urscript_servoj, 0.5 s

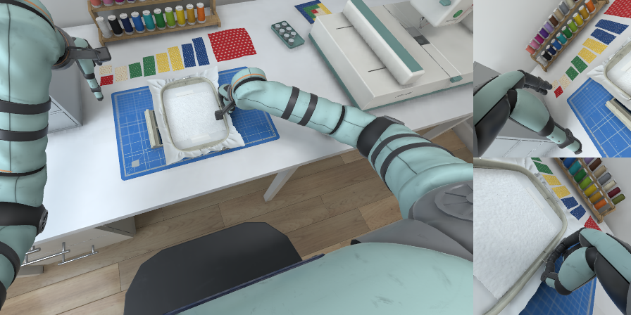R joints 43 40 -44 102 48 -84 75, 538 -150 13, -1 0 -100, 99 12 -1, 0, tips 15 35 90, 17 44 91, 5 37 53. L joints 52 19 -15 107 65 -135 83, 563 131 188, 0 0 -100, -100 0 0, 81, tips 13 10 103, 18 -89 104, 3 -89 105. Torso joints 208. Camera 145 -23 556, 38 -18 -91, -31 -95 5
servoj([0.7482, 0.7057, -0.7763, 1.7854, 0.8371, -1.4609, 1.3049]) # right
rq_move(255) # right
set_thumb([0.015, 0.035, 0.090]) # right
set_index([0.017, 0.044, 0.091]) # right
set_middle([0.005, 0.037, 0.053]) # right
servoj([0.9059, 0.3317, -0.2621, 1.8623, 1.1373, -2.3609, 1.4440]) # left
rq_move(0) # left
set_thumb([0.013, 0.010, 0.103]) # left
set_index([0.018, -0.089, 0.104]) # left
set_middle([0.003, -0.089, 0.105]) # left
set_torso([0.208])

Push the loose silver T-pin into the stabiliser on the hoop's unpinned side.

servoj([0.7530, 0.7036, -0.7761, 1.7710, 0.8369, -1.4504, 1.2954]) # right
set_thumb([0.015, 0.038, 0.088]) # right
set_index([0.017, 0.040, 0.089]) # right
set_middle([0.005, 0.037, 0.054]) # right
